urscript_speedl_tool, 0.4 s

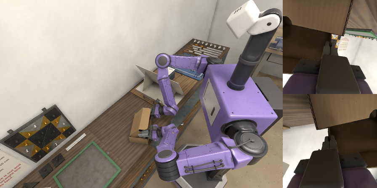R -53 869 644, -93 33 18, -21 -3 -98, 6. L -82 869 467, -94 33 12, -12 3 -99, 6. Base. Camera 976, -6 72 69, 100 9 0

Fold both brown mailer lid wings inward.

speedl(in_tool([0.034, -0.002, -0.004, -0.01, -0.37, 0.00]), a=5) # right
rq_move(244) # right
speedl(in_tool([0.033, 0.001, -0.005, 0.02, -0.34, -0.02]), a=5) # left
rq_move(246) # left
set_base([0.000, 0.000, 0.000])
